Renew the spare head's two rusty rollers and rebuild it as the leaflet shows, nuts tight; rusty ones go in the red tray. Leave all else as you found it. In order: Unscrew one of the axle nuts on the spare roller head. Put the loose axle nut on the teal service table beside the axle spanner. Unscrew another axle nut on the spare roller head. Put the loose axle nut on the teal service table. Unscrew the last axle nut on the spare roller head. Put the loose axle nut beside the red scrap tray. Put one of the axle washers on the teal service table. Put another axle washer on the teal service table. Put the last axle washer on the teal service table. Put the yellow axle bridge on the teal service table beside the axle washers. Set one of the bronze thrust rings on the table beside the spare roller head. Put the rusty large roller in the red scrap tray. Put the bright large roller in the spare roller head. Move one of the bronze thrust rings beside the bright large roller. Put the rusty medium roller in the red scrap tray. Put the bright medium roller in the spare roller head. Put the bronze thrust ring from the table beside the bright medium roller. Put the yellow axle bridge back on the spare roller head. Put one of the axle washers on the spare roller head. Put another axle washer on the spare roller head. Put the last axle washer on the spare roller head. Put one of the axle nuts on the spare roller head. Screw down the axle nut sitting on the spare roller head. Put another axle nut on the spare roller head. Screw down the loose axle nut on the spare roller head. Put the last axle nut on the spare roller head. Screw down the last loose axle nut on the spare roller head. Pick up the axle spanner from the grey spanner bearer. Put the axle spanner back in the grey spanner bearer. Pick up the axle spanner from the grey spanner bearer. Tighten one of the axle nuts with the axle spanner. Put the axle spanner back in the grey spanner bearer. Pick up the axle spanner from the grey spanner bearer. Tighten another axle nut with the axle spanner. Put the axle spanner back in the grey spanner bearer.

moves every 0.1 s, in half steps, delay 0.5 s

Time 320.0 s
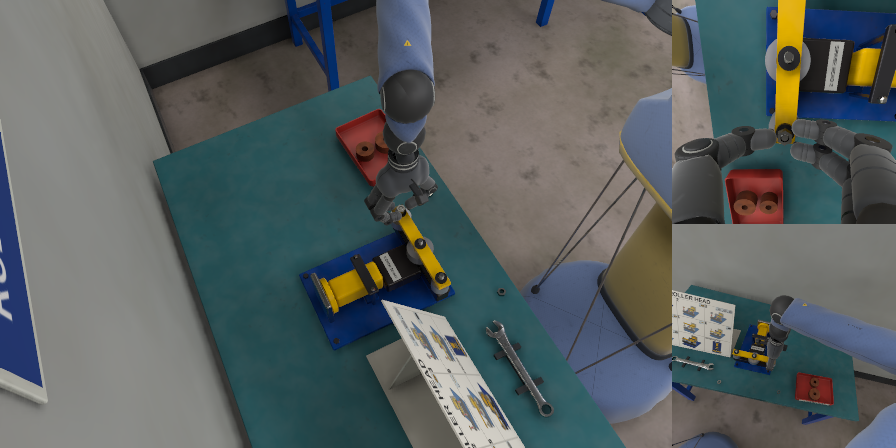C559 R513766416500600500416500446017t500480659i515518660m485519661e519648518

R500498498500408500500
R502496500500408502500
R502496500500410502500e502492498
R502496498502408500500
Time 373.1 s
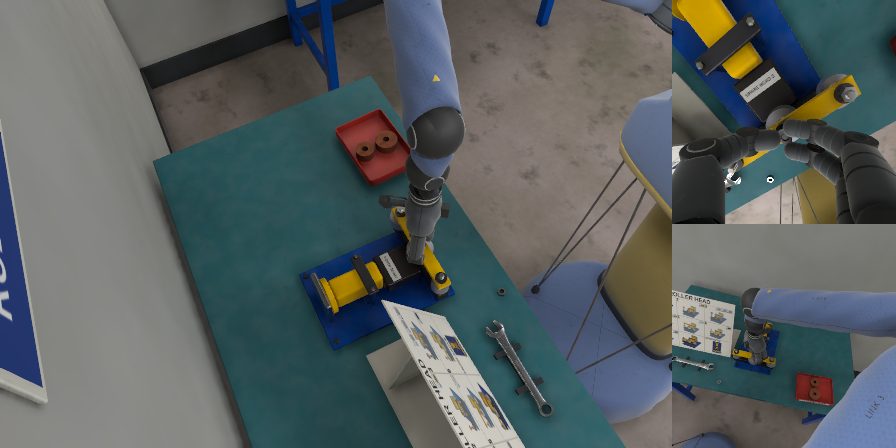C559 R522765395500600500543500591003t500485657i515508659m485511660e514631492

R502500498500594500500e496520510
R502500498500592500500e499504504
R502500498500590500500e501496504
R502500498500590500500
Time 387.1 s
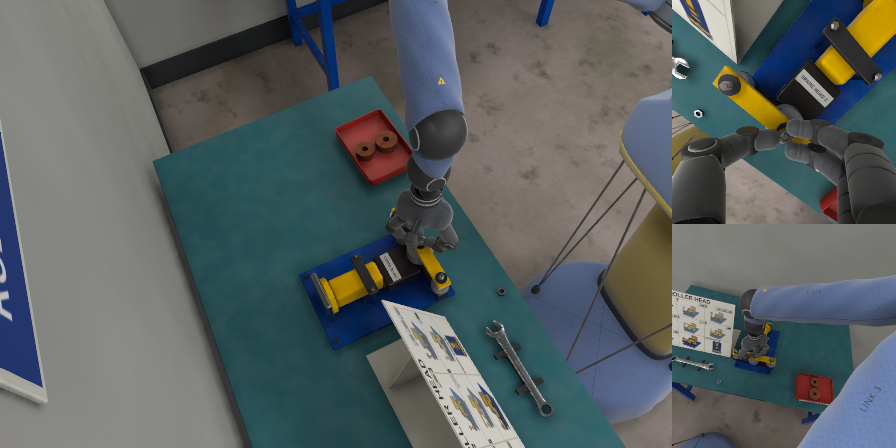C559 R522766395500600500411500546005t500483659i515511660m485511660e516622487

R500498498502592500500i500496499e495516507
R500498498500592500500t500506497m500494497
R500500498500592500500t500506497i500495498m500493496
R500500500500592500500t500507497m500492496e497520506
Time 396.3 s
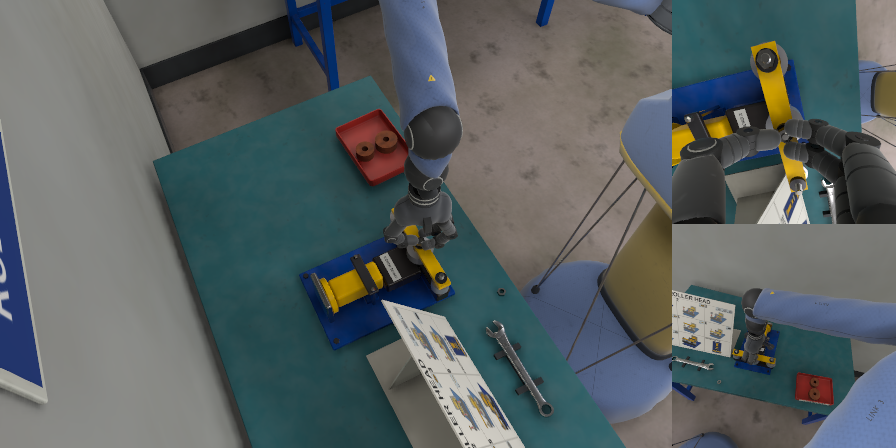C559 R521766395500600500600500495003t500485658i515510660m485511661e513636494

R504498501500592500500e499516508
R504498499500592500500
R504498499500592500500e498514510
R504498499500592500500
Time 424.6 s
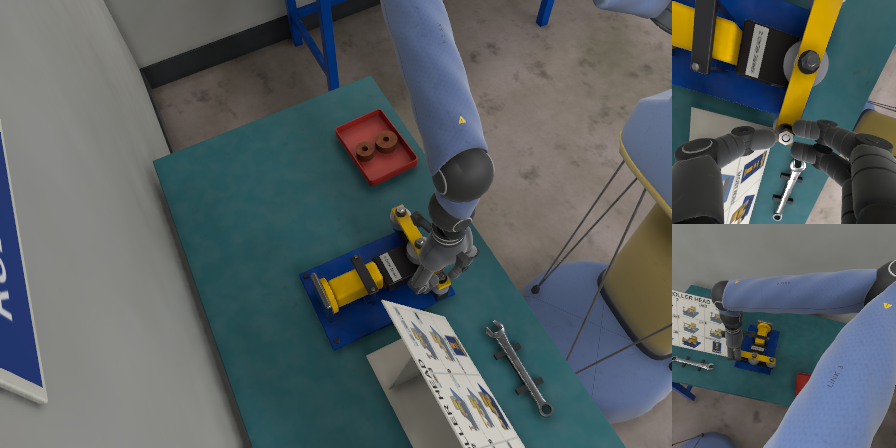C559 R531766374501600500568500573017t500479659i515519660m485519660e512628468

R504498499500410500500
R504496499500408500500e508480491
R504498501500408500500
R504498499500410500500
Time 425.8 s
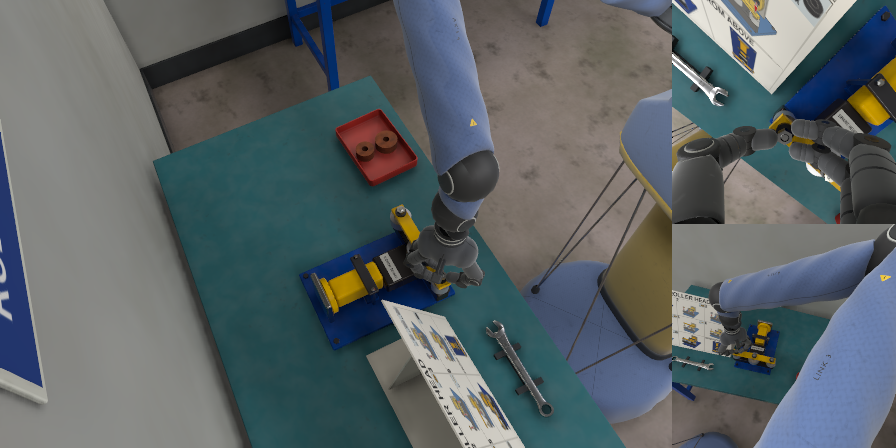C559 R531766374500600500408500540010t500483659i515516660m485515660e516616461

R503500496500574500500t500505498i500499498m500498498
R503500496500590500500t500507497i500498498m500497498e490526512
R501498496500592500500t500506497i500496498m500495497
R500498498500592500500t500506497i500495498
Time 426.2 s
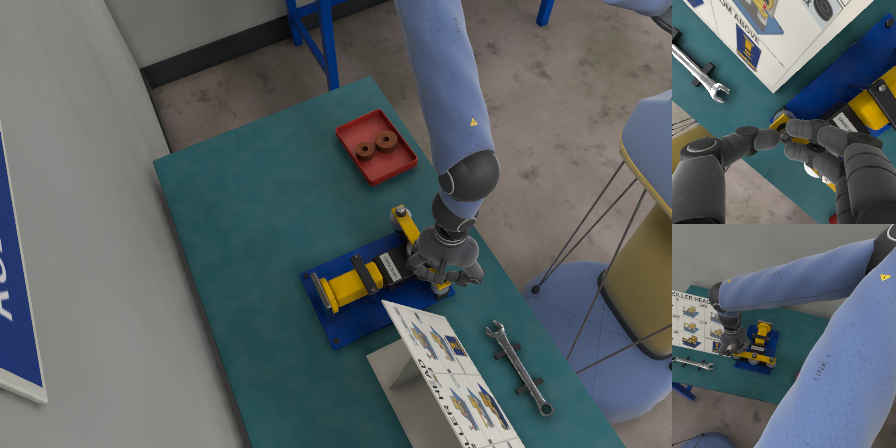C559 R531766374500600500407500538006t500483659i515510660m485510661e516616461

R500498498500592502500m500494497e489526514
R500498498502592500500t500507497i500494498m500493497
R500498498502592500500i500494497e492520509
R500498498500592500500
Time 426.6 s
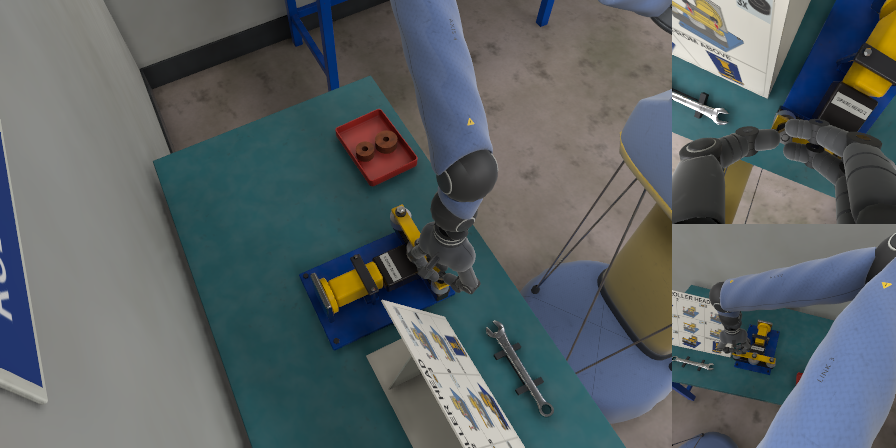C559 R531766374501600500441500580004t500484658i515510660m485510660e515620464

R500498500500592500500e493524515
R500500500500592500500
R500500500500592502500e494520511
R500500500500592500500
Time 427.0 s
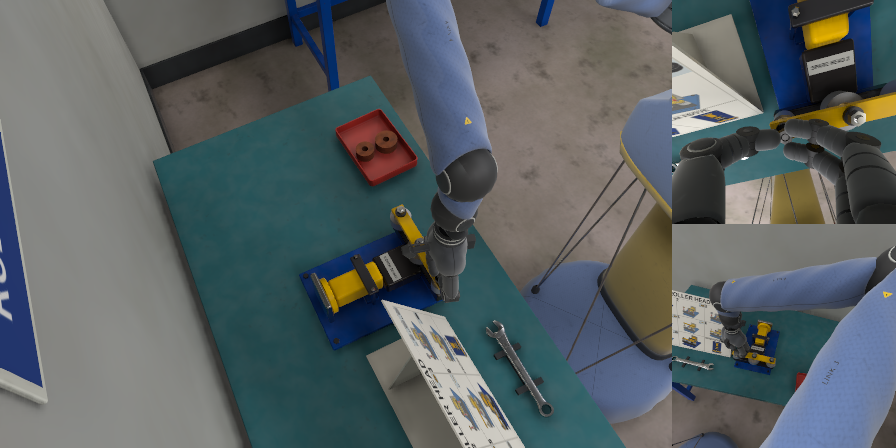C559 R531766374501600500507500600003t500485658i515510660m485511661e513625466

R500500500500592500500
R502500500500592500500e494522509
R502500500502592500500
R502500500502592500500
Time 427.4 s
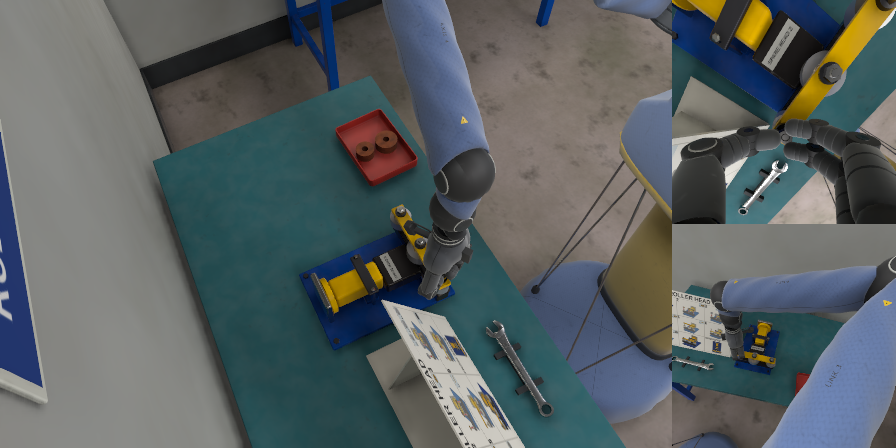C559 R531766374501600500571500571003t500485658i515510660m485510661e511629468

R502498500500592500500e496522511
R502500500500592500500
R504500501500592500500
R504500499500592500500e497516508
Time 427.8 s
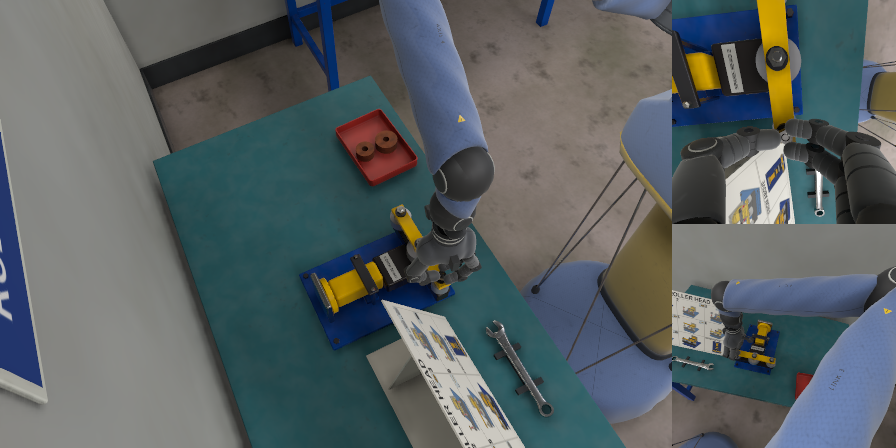C559 R531766375500600500600500508003t500485658i515510660m485511661e510633470

R504500499500592500500m500492495
R504500499502592500500
R504500499502592500500
R505500497500592500500e497516506
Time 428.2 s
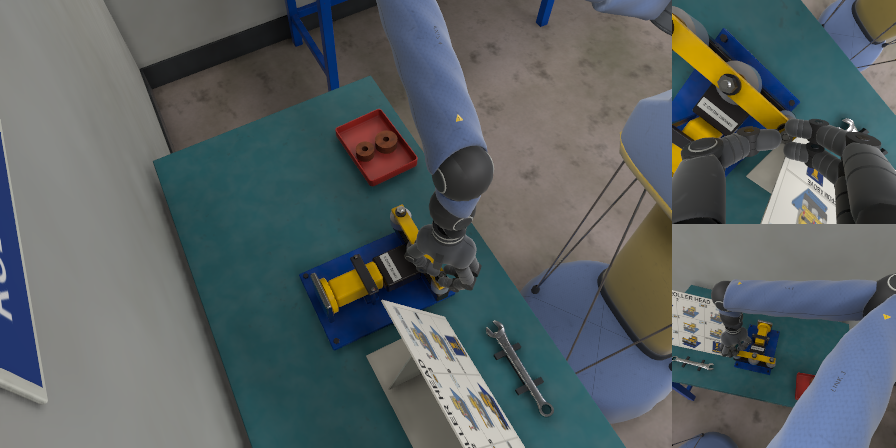C559 R531766375501600500580499440003t500485658i515510660m485511661e509638472

R505498497500592500500
R505498497500590500500
R505498497500592500500e497518506
R505498497500592500500
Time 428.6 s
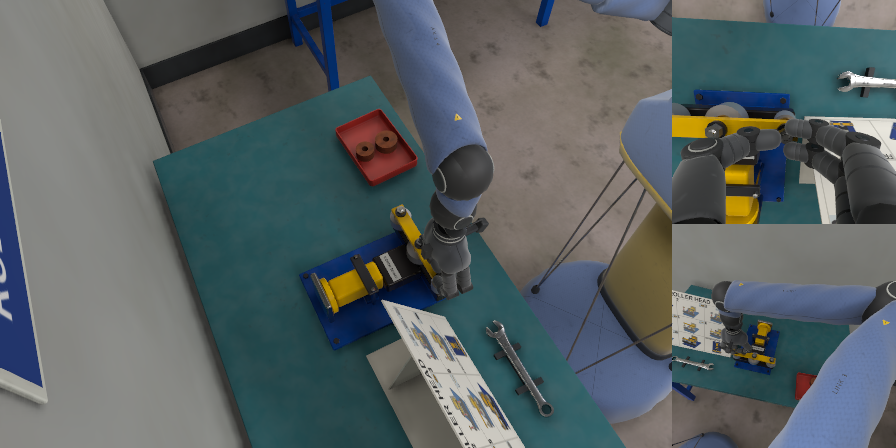C559 R531766375500600500522500402003t500485658i515510660m485510661e508642473

R503498494500586500500t500505498i500495498m500494497
R503498496500554500500t500502499i500498499m500498499e500502500
R503498496500520500500t500499500i500501500m500501500e503484494
R503500496500506500500t500498500i500503500m500503500e505476495
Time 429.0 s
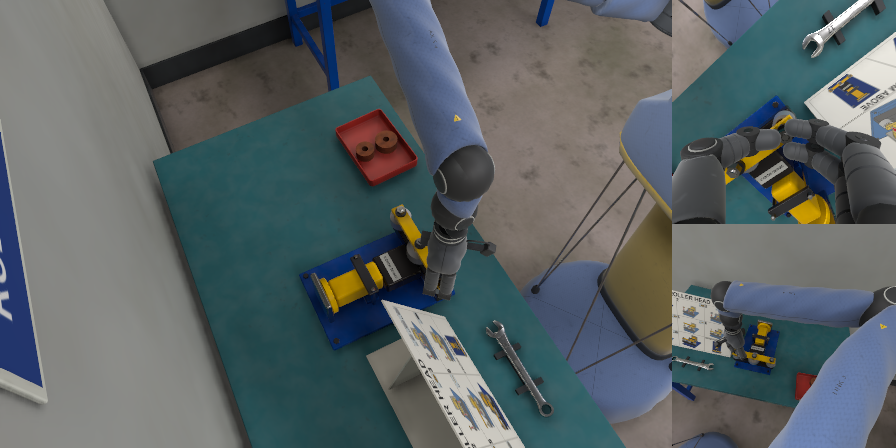C559 R531766375500600500453500411003t500485658i515510660m485510661e508645474

R503500496500504500500t500497500i500504500m500504500e505480497
R504498499t500496500i500505500m500505500e502490498
Rt500494500i500507500m500509500
Rt500496500m500507500
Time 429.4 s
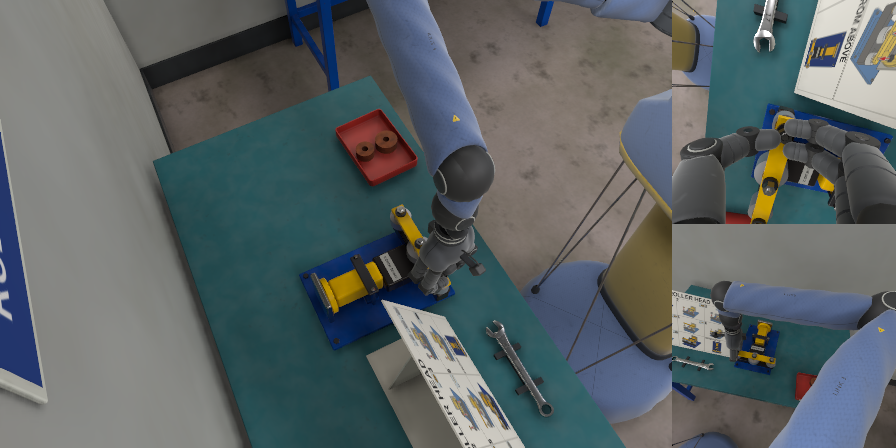C559 R531766375500600500416500446003t500484659i515510660m485510661e508644473

Rt500499500m500504500
Rt500502500
hold
R502498498500478500500m500499499
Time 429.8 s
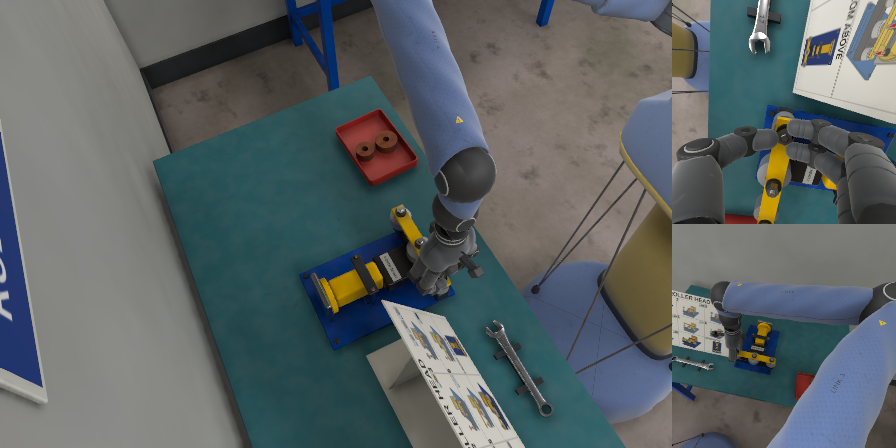C559 R532766375500600500415500448011t500480659i515514660m485514661e508641472

R502498500500442500500
R500496500500418500500e504488501
R500496500500410500500
R502496500500408502500e504484499
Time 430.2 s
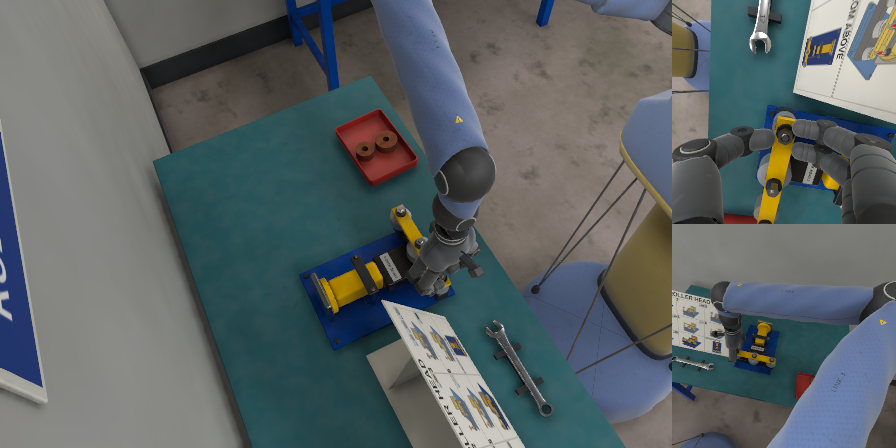C559 R532766375500600500415500448018t500479659i515519660m485520661e508641472

R502498500500410502500
R502498498500410500500e505484497
R500498498500410500500
R500496498500408500500
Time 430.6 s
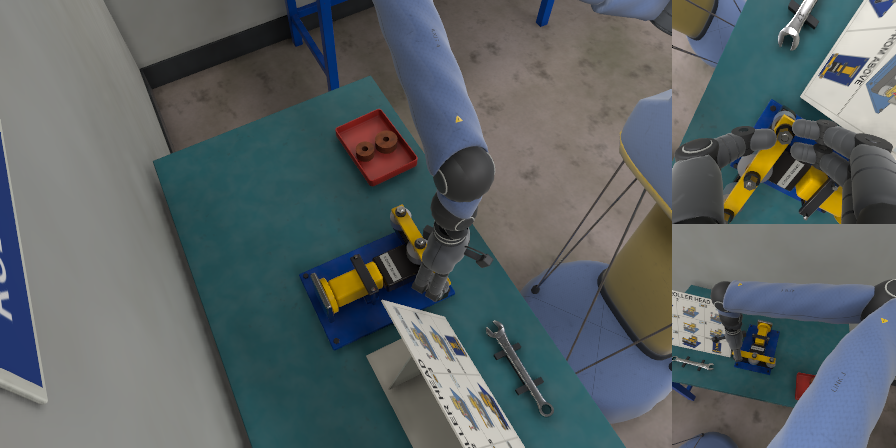C559 R531766375500600500455500411017t500480659i515519660m485519660e509639472

R502496500500410500500e505484497
R502498500500410500500
R500498498500410500500
R500498498500410500500e505484493
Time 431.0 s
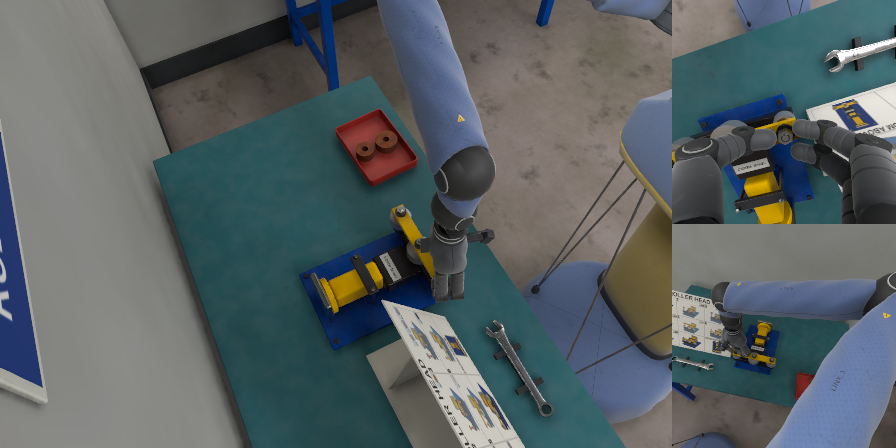C559 R531766375500600499523500403017t500480659i515519660m485519660e510634471

R502496498500408502500
R503496496500408502500
R503498496500410500500e503488492
R502498498500410500500
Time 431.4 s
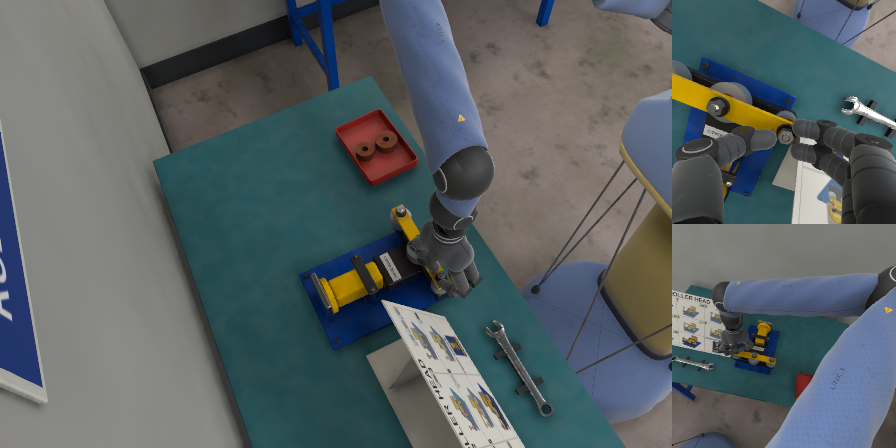C559 R531766375501600500580499441017t500480659i515519660m485519660e511631470

R502498498500410500500e506484491
R502496498500410500500
R503496496500410500500e508480491
R505498497500410500500
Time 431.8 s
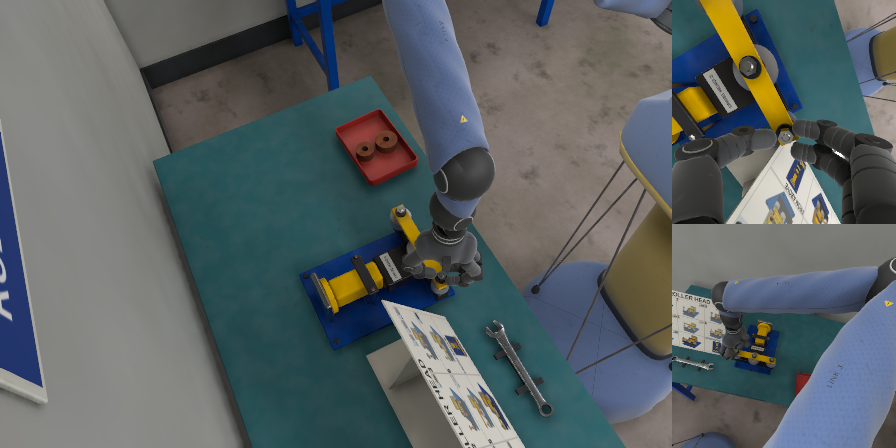C559 R530766375500600500600500507017t500480659i515519660m485519660e512627467

R504496499500410502500
R504496499500410500500e505484493
R504498499500410500500e508480489
R502498498500408500500
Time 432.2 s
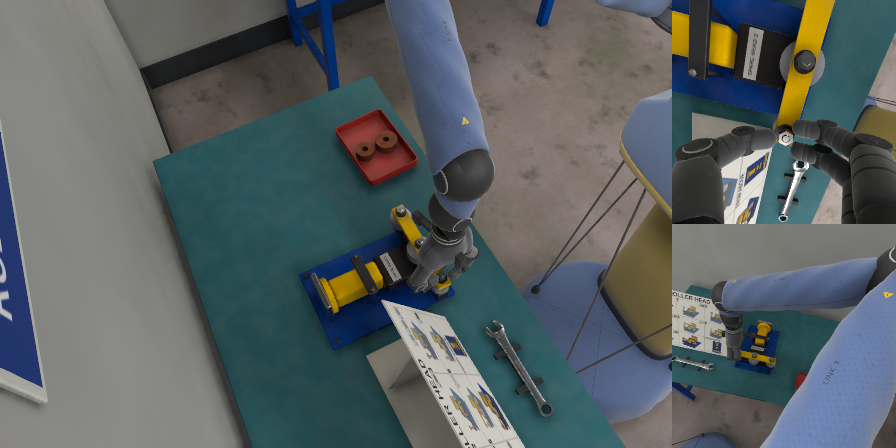C559 R530766374501600500572499570017t500480659i515519660m485519660e514622465

R504496499500408500500e508482491
R504496499500410500500
R504498499498410500500e508482491
R504498501500410500500
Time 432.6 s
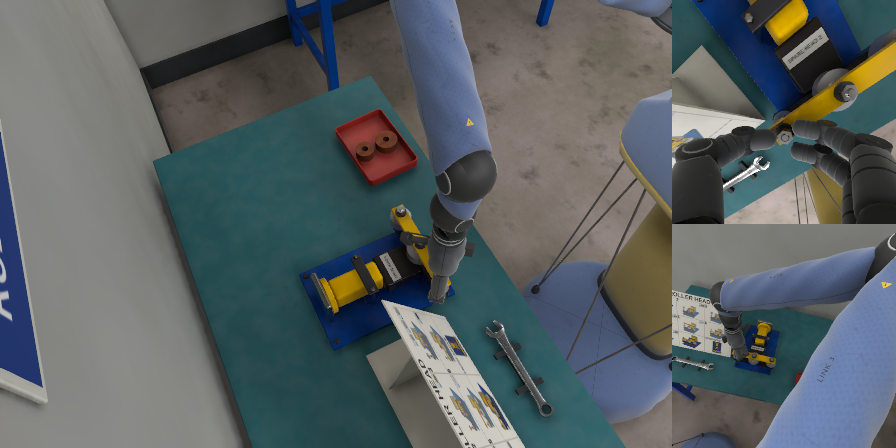C559 R531766374500600500511500599017t500480659i515519660m485519660e516617462

R504498501500410500500
R504498499500430500500t500505500i500495500m500495500
R504496501500466500500e499506506
R504496501500488500500i500495500e491518515
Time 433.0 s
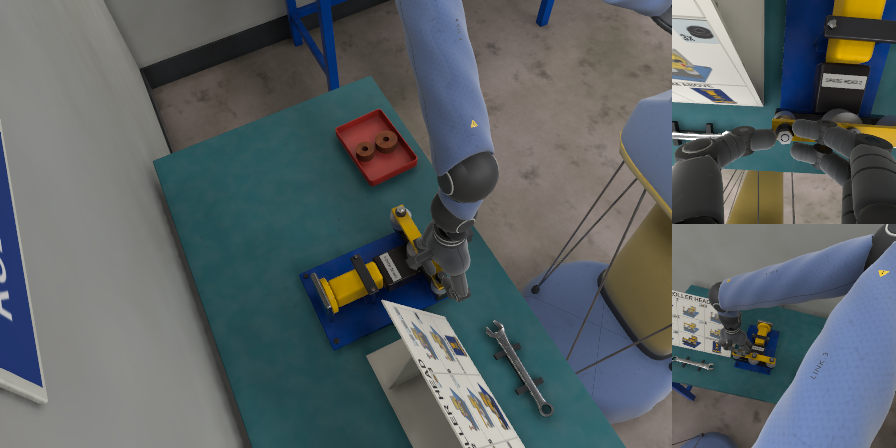C559 R531766374500600500444500583017t500480659i515519660m485519660e518613459

R502498498500496500500t500499500i500495500m500495500e487526518
R502498498500496500500i500495500m500495500e487526516
R502500498500496500500i500495500e487528518
R502498498500516500500i500495500m500495500e484538524
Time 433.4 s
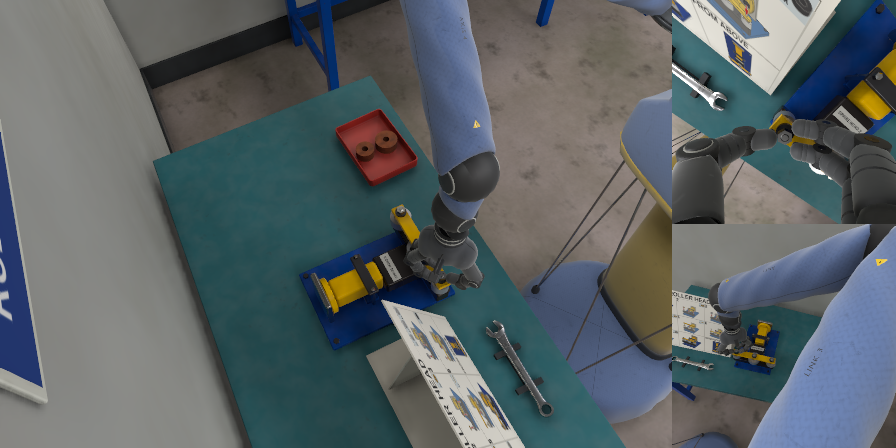C559 R531766374500600500411500545011t500483659i515516660m485516660e519610458

R503498496500552500500t500502500i500499500m500499500
R503498496500578500500t500504499i500499499m500498499
R503498496500588500500t500505498i500498498m500497498
R501498496502590500500t500506497i500496497m500495497
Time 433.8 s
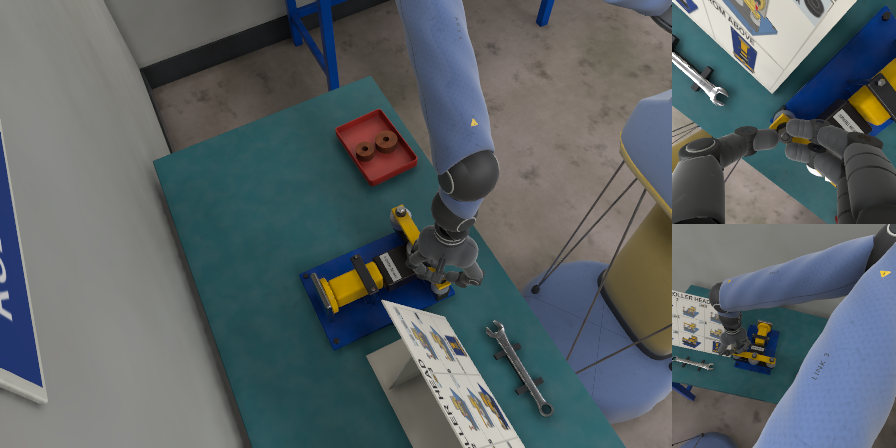C559 R531766374500600500409500542006t500482659i515511660m485511660e516615461

R500498498502590500500
R500500498500590502500t500506496i500495497m500494496e492522511
R500500498500592502500t500506497
R500498498500592500500
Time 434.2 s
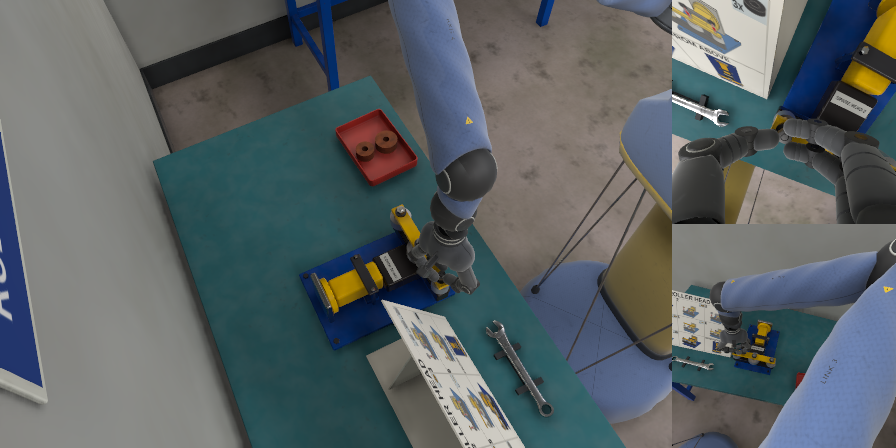C559 R531766374501600500442501582004t500484659i515509660m485511661e514622465

R500498498500590500500m500493496e494524513
R500498498500590500500t500507497i500494498m500492496
R500498498500590500500e494522511
R500498500500590500500
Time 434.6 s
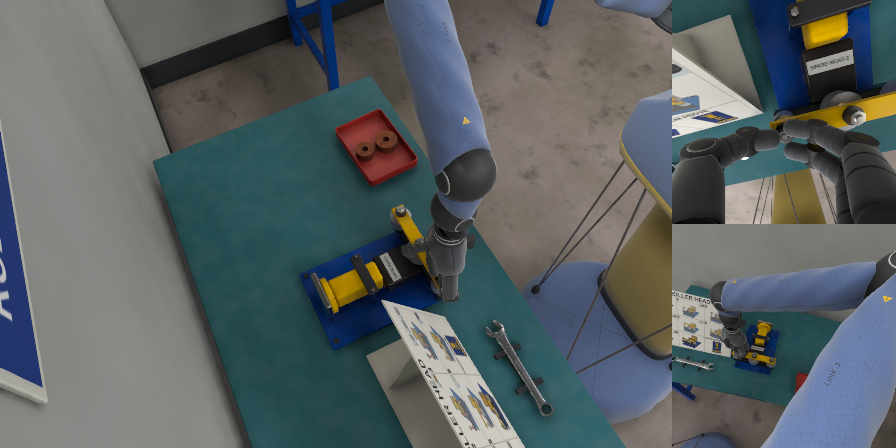C559 R531766374500600500508500600003t500484658i515509659m485511660e512627467

R500500500502592500500e494520509
R500500500500590500500
R502500500500588500500
R502500500500588500500e500502502
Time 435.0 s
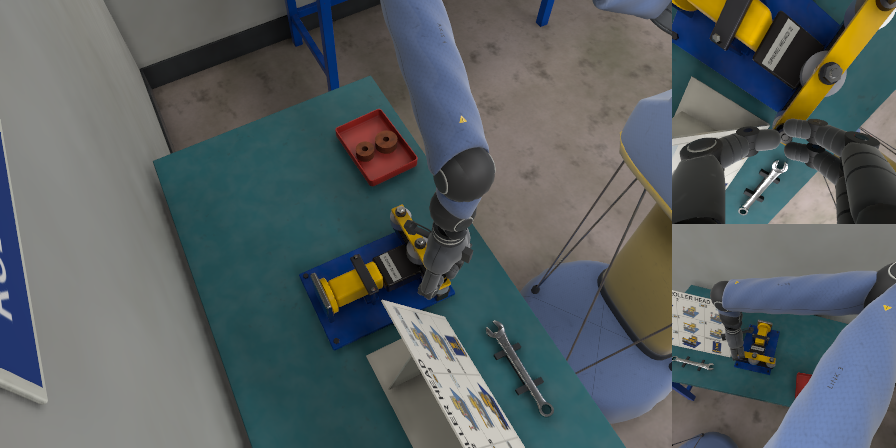C559 R531766374500600500570500571003t500485658i515509660m485511661e511631469

R502500500500588500500
R502500498500590500500e497512506
R502500500500590500500
R502500498500590500500e497518508
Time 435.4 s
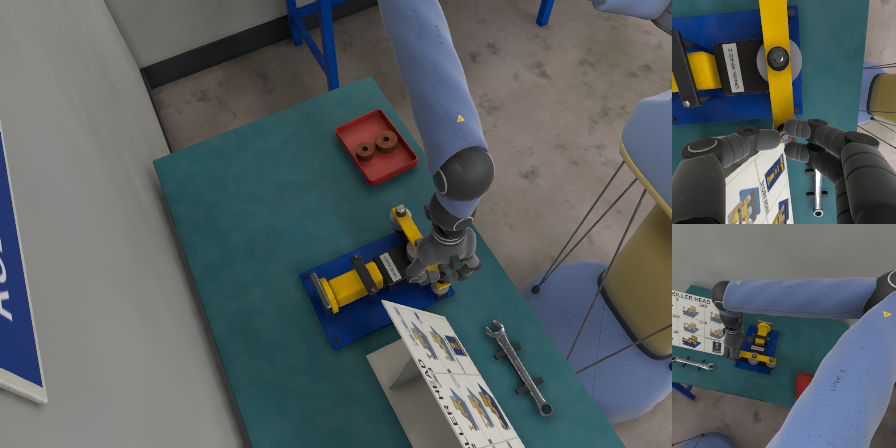C559 R531766375500600500600500509003t500485659i515509660m485511661e510636471

R502500498500592500500
R502500498500592500500
R502500498500590500500e497516506
R502500498500590500500
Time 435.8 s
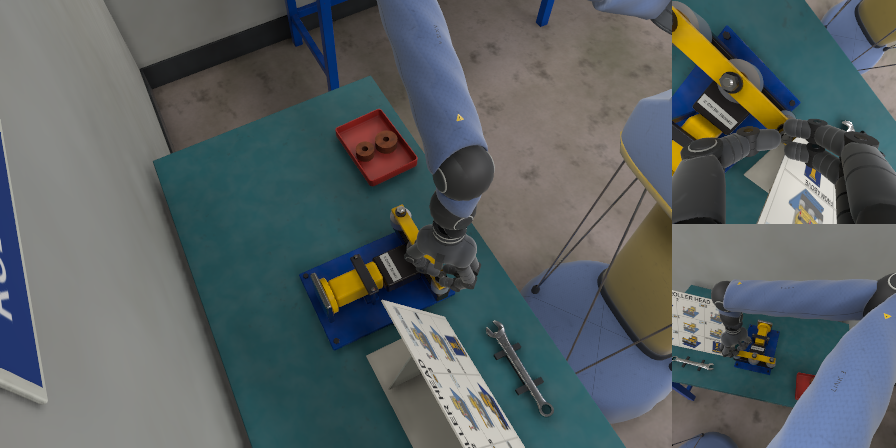C559 R531766375500600499583500444003t500485659i515509660m485511661e509636472

R502500498500590500500i500495497m500491494
R502500498500590500500e497518506
R503500496500592500500
R503500496500592500500
